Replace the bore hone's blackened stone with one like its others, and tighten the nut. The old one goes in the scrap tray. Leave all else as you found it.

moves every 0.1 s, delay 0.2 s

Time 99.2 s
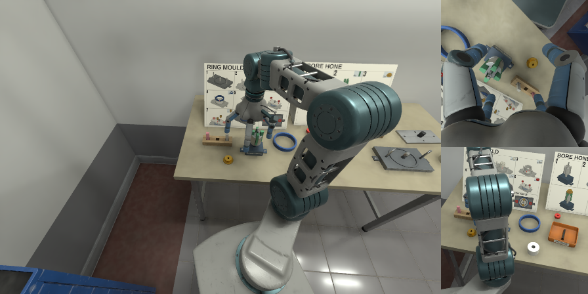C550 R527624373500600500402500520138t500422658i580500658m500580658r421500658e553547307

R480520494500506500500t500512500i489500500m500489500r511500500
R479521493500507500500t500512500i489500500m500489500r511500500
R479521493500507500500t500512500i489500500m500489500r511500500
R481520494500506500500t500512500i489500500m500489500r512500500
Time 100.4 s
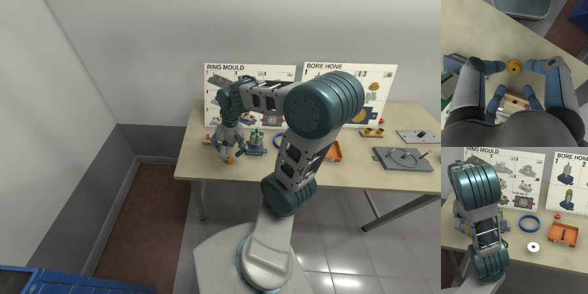C550 R510645368500600499407501538058t500462658i539500658m500540658r462500658e545547315

Rt500499500i498500500m500498500r501500500
hold
Rr497500501
hold
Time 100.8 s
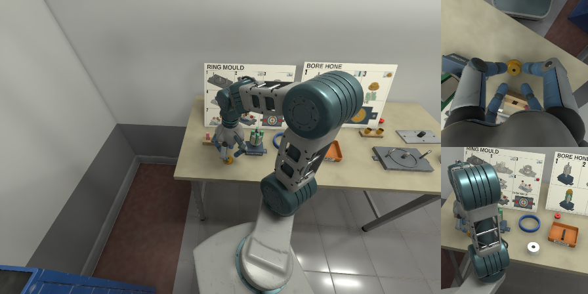C550 R510646368500600499407500538047t500467657i533500657m500533657r468500657e544547315

hold
R500507500t500501500i498500500m500498500r503500500
R500515501t500506498i491500497m500491497r510500497
R500521501t500502499i497500499m500497499r504500498
R501522500t500507498i489500497m500489497r511500496
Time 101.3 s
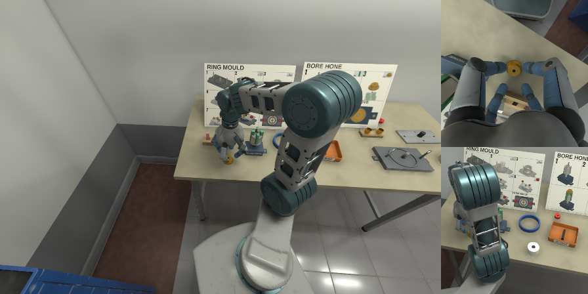C550 R510648368500600499407500538048t500466657i533500657m500533657r467500657e544547315

R501517500t500500501i500500501m500500501r501500500
R500512500t500504499i494500498m500494498r507500498
R500506500t500505502i496500503m500496503r503500503
R500503500t500509501i493500502m500493502r506500503
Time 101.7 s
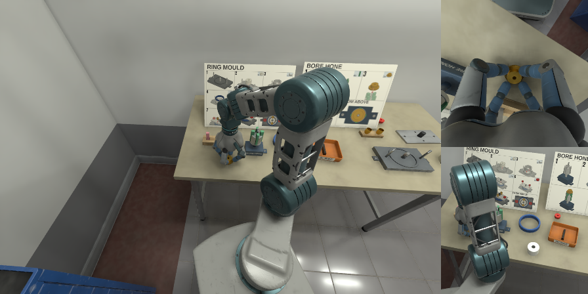C550 R510656368500600499407501538036t500471656i526500655m500526655r475500655e541548319

Rt500509501i506500502m500503502r493500502
Rt500500499i497500498m500498498r502500498
Rt500504496i488500493m500488493r512500493
Rt500508494i479500490m500478489r521500490
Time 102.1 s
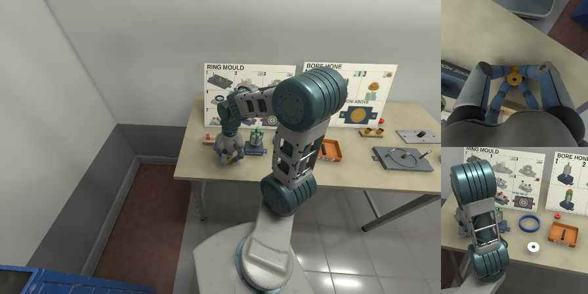C550 R510657368500600499407500538028t500477658i524500658m500524658r476500658e541548320

Rt500511494m500479489
R500493500t500510495m500480490
R500483500i482500491
R500469500
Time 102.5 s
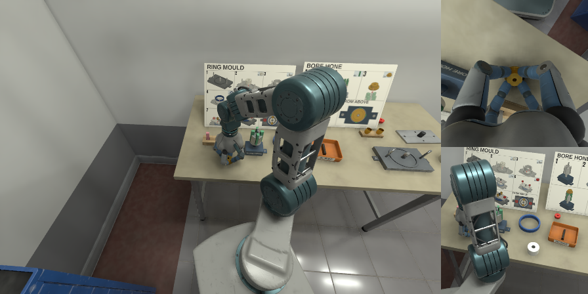C550 R510657368500600499407500538025t500478655i522500656m500522656r478500655e541548320

R500455501
R502446501500497500500e517499481
R506444503500492500500
R514450506500482500500
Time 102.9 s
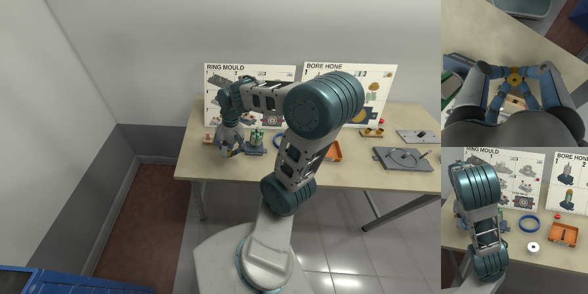C550 R510642368500600500407500537025t500478655i522500656m500522656r478500655e545547314

R521461510500469500500
R529473514500459500500
R535482516500452500500
R537487517500448499500
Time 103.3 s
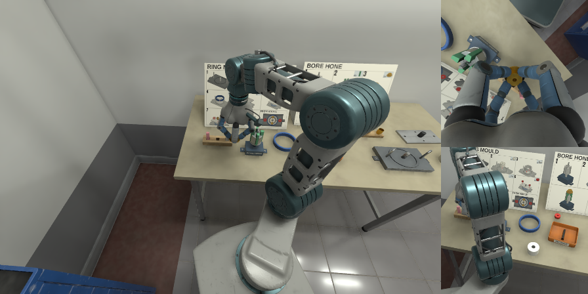C550 R515624371500600500401500512025t500478655i522500656m500522656r478500655e551547309

R537488517500447499500
R534490516500452499500
R528494513500459500500
R520500509500471500500
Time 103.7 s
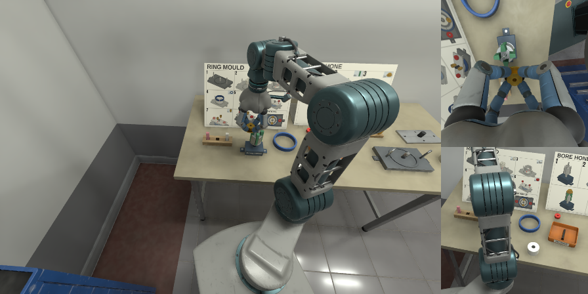C550 R532617379500600500423500436025t500478655i522500656m500522656r478500655e554547310

R511507505501484500500t500509496i482501491r518501491
R504509502501494500500i482501491r518501491
Ri482501491r518501491
Ri482502491r518501491
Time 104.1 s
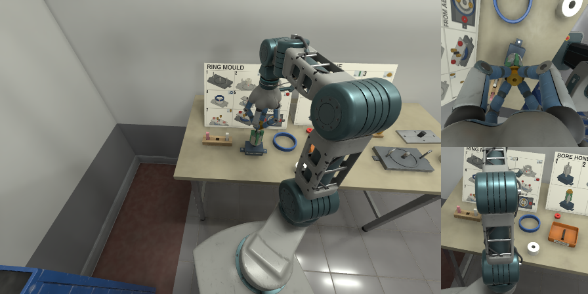C550 R540618382499600500451499413025t500478655i522500656m500522656r478500655e557547312

Ri482502491r518502491
Ri482502491r518502491
Ri482502491r518502491
Ri482502491r518502491
Ri482502491r518502491
Ri482502491r518502491
Ri482502491r518502491
Rt500508496i482502491r518502491
R500500500i482502491r518502491
R500502501i482502491m501480490r518502491
R500505501i482502491m501480490r518502491
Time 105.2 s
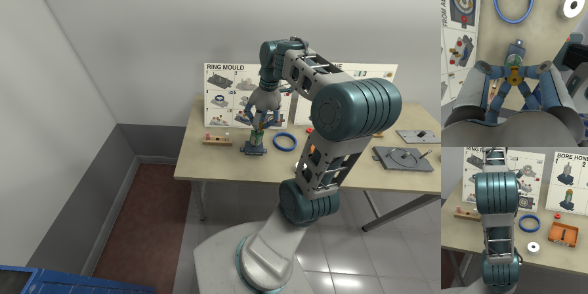C550 R540619382500600500451500413025t500478655i522500656m500522656r478500655e557547312

R500506500i482502491m501480490r518502491
R500506500i482502491m501480490r518502491
R500505500i482502491m501480490r518502491
R500505500i482503491m501480490r518503491
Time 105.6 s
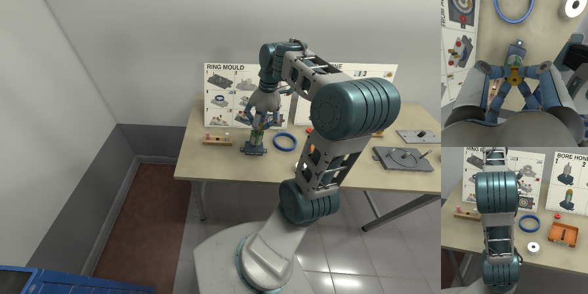C550 R540621382500600500451500413025t500478655i522500656m500522656r478500655e557547312

R500504500i482503491m501480490r518503491
R500503500500502499500i482503491m501480490r518503491
R500501500500518499500i482503491m501480490r518503491
R500500501500536500500i482503491m501480490r518503491
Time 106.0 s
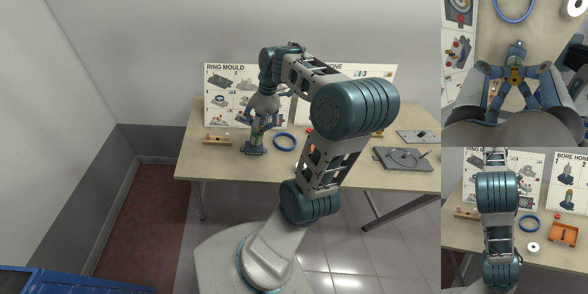C550 R540623382500600500451500413025t500478655i522500656m500522656r478500655e557547313

R501500501500549500500i482503491m501480490r518503491
R500500501500555500500i482503491m501480490r518503491
R500500501500557500500t500508497i482503491m501480490r518503491
R500500501500557500500i481503491m501480490r518503491e499499499
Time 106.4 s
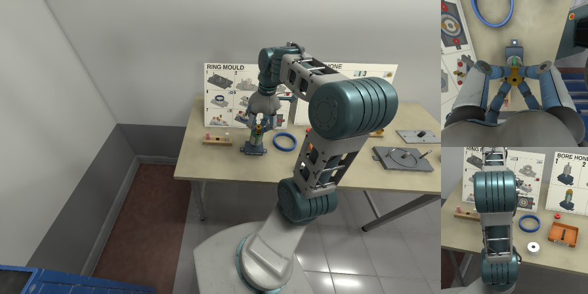C550 R540623382500600500425500434025t500478655i522500656m500522656r478500655e556547313

R500500501500557499500i481503491m501480490r518503491
R501500501500557500500i481503490m501480489r518503491
R500500501500557500500i481503490m501480489r518503491
R500500501500557500500i481503490m501480489r518503491
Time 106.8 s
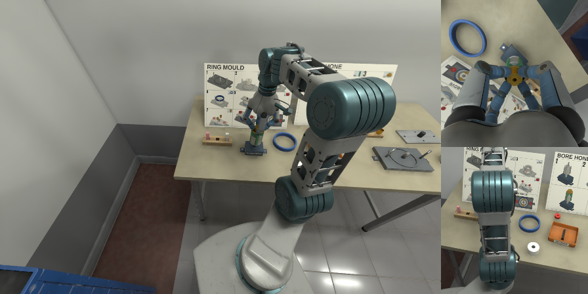C550 R540623382500600500401500511026t500478656i522500656m500522656r478500655e555547313

R500500501500557500500i481503490m501480489r518503491
R501500501500557500500i481503490m501480489r518503491
R501500501500558500500i481503490m501480489r518503491
R500500501500558500500i481503490m501480489r518503491e495500500
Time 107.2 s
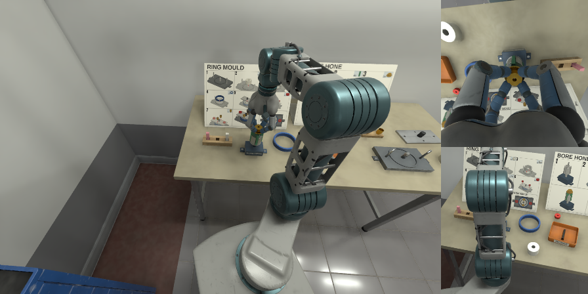C550 R540623382500600500441500581025t500478656i522500656m500522656r478500655e552547312

R500500501500557500500i481503490m501480489r518503491
R501500501500557500500i481503490m501480489r518503490
R501500501500557500500i481503490m501480489r518503491
R501500501500557500500i481503490m501480489r518503491
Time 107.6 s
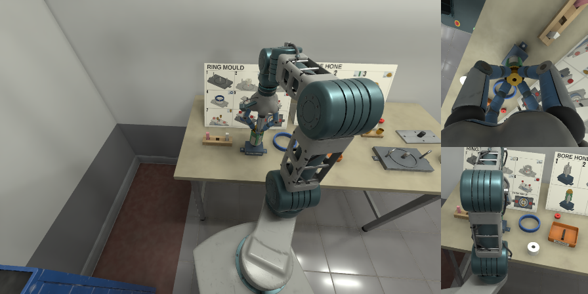C550 R540623382500600500521500598025t500478656i522500656m500522656r478500655e549547312

R501500501500557500500i481503490m501480489r518503491
R500501501500558500500i481503490m501480489r518503490
R500501501500558499500i481503490m501480489r518503490
R500500501500557499500i481503490m501480489r518503490e491500499
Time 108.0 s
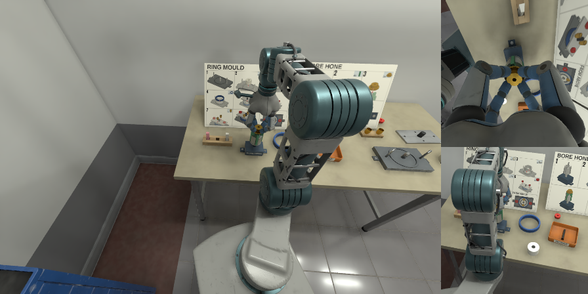C550 R540623382500600500591501542025t500477656i522500656m500522656r478500656e545547311

R501500501500557500500i482503491m501480490r518503491
R501500500501556500500i482503491m501480490r518503491
R500500500500553500500i482503490m501480489r519503490
R500501501500546500500i482503490m501480489r518503490
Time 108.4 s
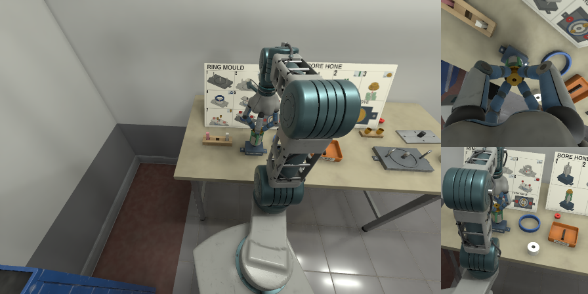C550 R540623382500600500595500470025t500478656i522500656m500522656r478500655e540547311

R500501501500527500500i481504490m501480489r518503490
R500500501500510499500i482504491m501480490r519503491
Ri482504491m501480490r518504491
Ri482504491m501480489r519504491
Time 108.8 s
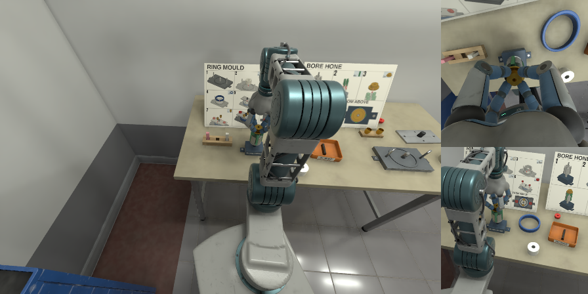C550 R540624382500600500551500414025t500478656i522500656m500522656r478500655e536547311

Ri482504491m501479489r519504491
Rt500504498i490502496m501489495r510502496
R500500500500498500500t500499500i499500500m500500501r500500499
R500500500500497500500t500498500i502500500m500502500r498500500
R500501500500497500500t500497500i503500500m500502500r497500500
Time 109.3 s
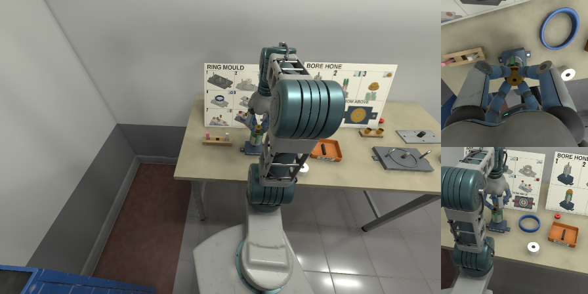C550 R540623382500600500549500413026t500478656i522500656m500522656r477500656e536547311

R500501500500487500500
R500500500500469500500t500499500r499500500
R501500500500453500500r501500500e513500499
R501500500500444500500
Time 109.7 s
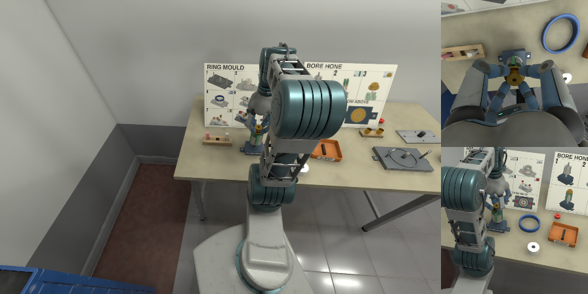C550 R540624382500600500562500422032t500474656i525500656m500525656r474500656e536547311

R500500500500440501500
R499500500500439501500m500501500
R500500500500439500500
R501500500500439500500
